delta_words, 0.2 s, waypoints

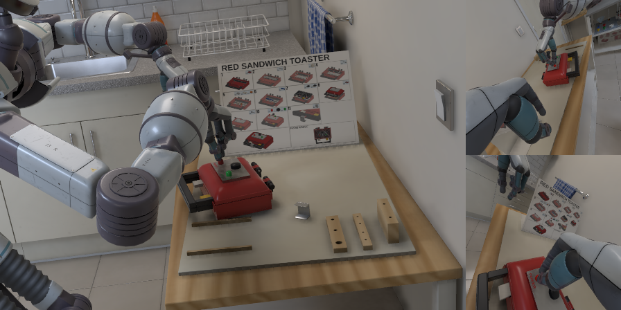R -106 621 1672, 4 100 5, 51 -7 86, 0, tips 22 49 153, 25 68 155, 9 55 93. L -228 575 1961, 0 100 0, -73 0 68, 9, tips 22 -37 153, 23 -79 155, 8 -54 93. Base. Camera 754, -4 35 93, 99 11 0

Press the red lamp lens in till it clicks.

R down 1t500508497i501492497m500500499 L open 1t500500500i500500500m500500499 B500500500
